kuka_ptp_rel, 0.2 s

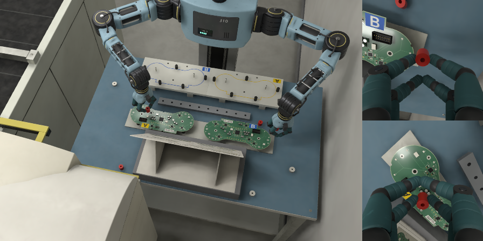R joints 89 62 -98 114 85 -83 -93, 434 -254 106, 0 -2 -100, -81 59 -1, 0, tips 18 -8 126, 19 3 124, -19 14 130, -19 -14 130. L joints 109 73 -120 109 91 -76 -40, 436 350 106, 1 0 -100, -27 96 0, 14, tips 19 15 131, 19 -15 131, -19 -6 128, -19 7 128. Torso joints 738. Base. Camera 1272 155 1526, -49 -14 -86, -23 97 -3

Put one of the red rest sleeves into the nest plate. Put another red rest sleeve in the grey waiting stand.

R: PTP_REL {A1 -0.45, A2 -3.99, A3 -0.05, A4 5.18, A5 -0.79, A6 -0.32, A7 14.98}
R: GRIP(6.3)
R: SET_thumb({thumb_x 0.0, thumb_y -13.0, thumb_z 5.1})
R: SET_index({index_x 0.0, index_y 18.1, index_z 8.1})
R: SET_middle({middle_x 0.0, middle_y 18.0, middle_z 11.0})
R: SET_ring({ring_x 0.0, ring_y -18.0, ring_z 10.9})
L: PTP_REL {A1 -0.33, A2 1.25, A3 0.28, A4 5.81, A5 -2.13, A6 0.10, A7 -5.85}
L: GRIP(0.0)
L: SET_thumb({thumb_x 0.0, thumb_y -2.9, thumb_z -0.9})
L: SET_index({index_x 0.0, index_y 3.9, index_z -2.0})
L: SET_middle({middle_x 0.0, middle_y 3.7, middle_z -1.8})
L: SET_ring({ring_x 0.0, ring_y -3.7, ring_z -1.8})
